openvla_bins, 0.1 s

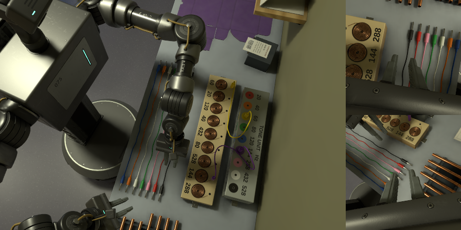R -150 290 880, 58 -4 81, 50 81 -31, 22. L -8 179 1022, -8 76 65, -96 -23 14, 22. Base. Camera 1138, 0 -36 -93

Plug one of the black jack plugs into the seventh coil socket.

128 128 128 128 128 128 51 122 148 133 129 126 128 52 128 128 128
